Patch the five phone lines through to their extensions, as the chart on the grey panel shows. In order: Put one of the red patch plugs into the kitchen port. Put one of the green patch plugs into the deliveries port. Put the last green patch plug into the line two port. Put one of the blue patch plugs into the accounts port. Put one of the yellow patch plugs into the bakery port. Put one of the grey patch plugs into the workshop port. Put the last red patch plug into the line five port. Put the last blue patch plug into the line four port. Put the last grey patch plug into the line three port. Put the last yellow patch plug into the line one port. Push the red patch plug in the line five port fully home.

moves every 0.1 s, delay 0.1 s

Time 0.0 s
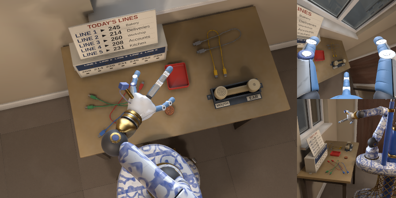C576 R502755329551533579585470457142t500418647i571541647m429541647e530737225

hold
R500501500t500506500i495497500m505497500
R499504501t500512500i490494500m510494500
R497508502499500500500i490494500m510494500
R496512503t500509499i491495499m509495499
R495516504498499500500t500506500i491495500m509495500
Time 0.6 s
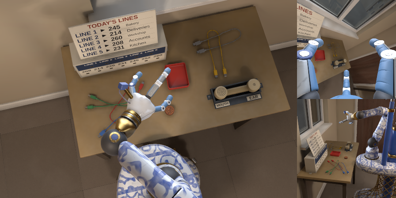C576 R501759330551534579585470458122t500430647i560534647m440534647e529736226

R494519505498499500500t500506500i490495500m510495500
R493522506498499500500t500506500i490494500m510494500
R492525507497499500500t500507500i490494500m510494500
R491527507497499501500t500507500i490494500m510494500
R491529508497499501500t500508500i490494500m510494500
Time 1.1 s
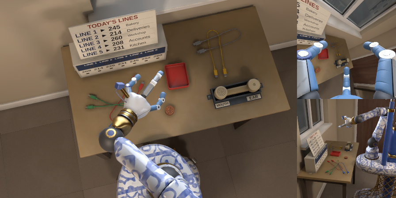C576 R496772333550537578586468460094t500440647i546526647m455526647e525733231

R491529508497499500500t500508500i490494500m510494500
R490530508496499500500t500509500i490494500m510494500
R490531508496498500500t500509500i489494500m511494500
R490531508497498501500t500509500i489494500m511494500
R490530508497499501500t500512500i489494500m511494500
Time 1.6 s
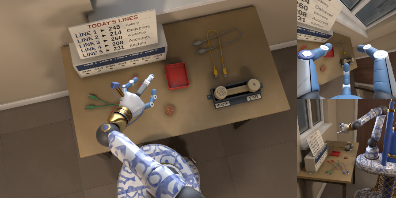C576 R491789338548542577587466464062t500454647i531518647m469518647e517730240

R490531508497499500500t500512500i489494500m511494500
R490531508497498500500t500512500i494496500m506496500
R491530508496498501500t500512500i495497500m505497500
R491530508496499501500t500512500i496498500m504498500
R491531508497499500500t500504499i494496498m506496498
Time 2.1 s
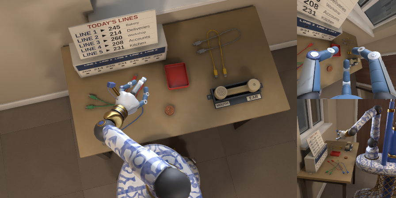C576 R486806342547547575588464468034t500472647i520512647m480512647e507729252

R490531508497498500500t500514494i479488489m521488489
R490531507497498501500t500504500i500499500m500499500
R490530507497499501500t500509497i491495496m509495496
R490530508497499500500t500514495i487493492m513493492
R490531508497498500500t500498502i507504503m493504503
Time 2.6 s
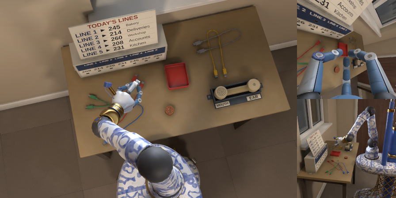C576 R480824347545551573588463471005t500485643i507504642m493504642e495731267

R491531508497498501500
R491530508497498501500
R490530508497499500500
R490531508497499500500
R490530508497498501500i501501500m499501500
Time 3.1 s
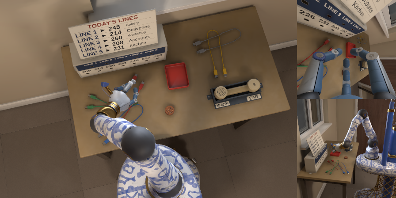C576 R475842351544555571589461476026t500479647i518510647m482510647e484738282

R491530507497498501500
R492529508497498500500
R492528508497498500500
R493527508498499501500
R495524508498499501500
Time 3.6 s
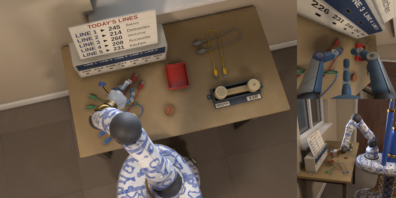C576 R470858356541559570590461480027t500479647i519510646m481510646e475748294

R497521508
R498518508499499500500
R499515508498499500500
R500511507
R501509505
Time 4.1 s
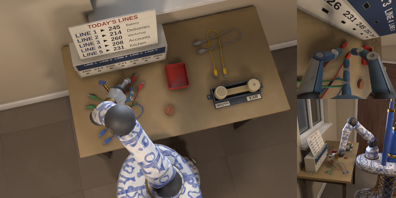C576 R469868360541561568590460482027t500479647i519511646m481510646e471755300

R501506504
R501504503
R501501502499499500500
hold
hold
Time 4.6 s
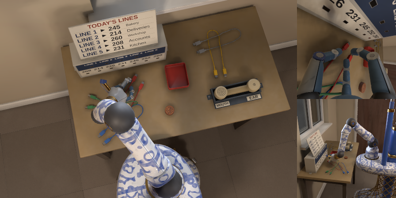C576 R470870362540561568590460483027t500479647i519511646m481510646e471756302

R500501500
R502503503
R505506507
R508509511500501501500
R509510512
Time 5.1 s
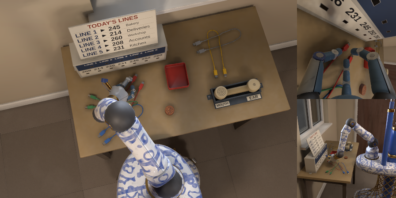C576 R472872365540562568590461482027t500479647i519511646m481510646e471758304

R508509511
R506507509
hold
hold
hold
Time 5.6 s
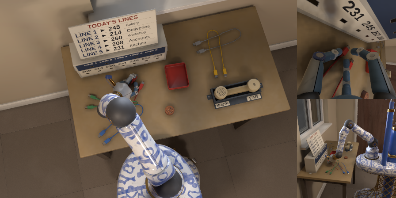C576 R474875368540562568590461482027t500479647i519511646m481510646e472761307

R500500500
hold
R500501500
R500502500
R500503501
R501503501
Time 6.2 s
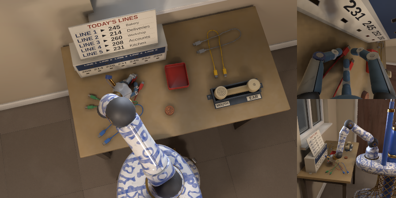C576 R474876368540562568590461482027t500479647i519511646m481510646e471761307

R501504501
R501504501
R500503501
R500499500
hold
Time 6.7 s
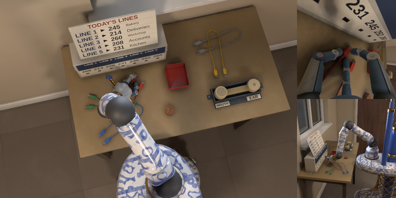C576 R475878369540562568590461482026t500479646i519511646m482511646e471762308

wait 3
R500500500
R501500501
R502500504
R503500506501500499500t500504500i497498500m503498500
R503500506t500505500i496498500m504498500
R502501505500499500500t500505500i496498500m504498500
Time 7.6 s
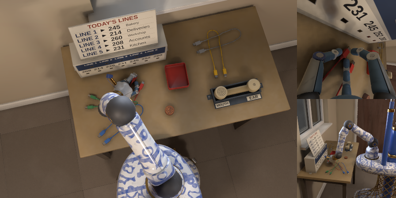C576 R475878371541561568590460482024t500481647i518510647m483510646e471763309

Rt500505500i496498500m504498500
R501501500t500505500i496498500m504497500
R501502500t500500499i496498500m500499500
Ri496498500m499500500
Rt500501499m501498499
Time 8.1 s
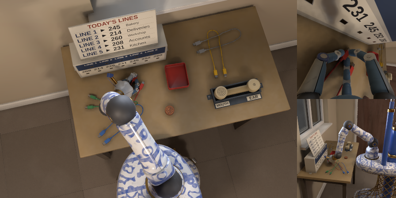C576 R476878372540561569590460483015t500485647i512507647m486509647e471763309

R500501500t500507498i495497496m508495496
Rt500511496i490494493m513491493
Rt500513495i488493492m516489491
Rt500509496i494496496m512489493
Rt500507497i498499499m509489494
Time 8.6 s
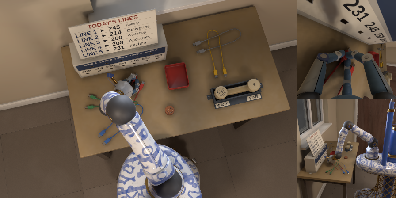C576 R476878372540561568590460483006t500488646i504503642m488510646e471763309

hold
hold
R500497499500499500500
R499492498500498500500
R497487496501495500500
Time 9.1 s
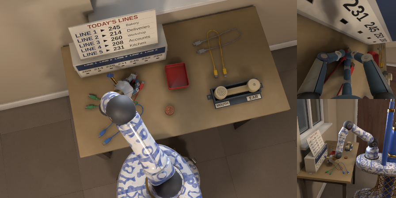C576 R476878371539561569590460484006t500487646i504502642m488510647e472762308

R496483495501490499500
R496482495502485499500t500508496i499500500m509488494
R495484494502480499500
R493488494502477499500
R493492495503475500500i498500499m510487493
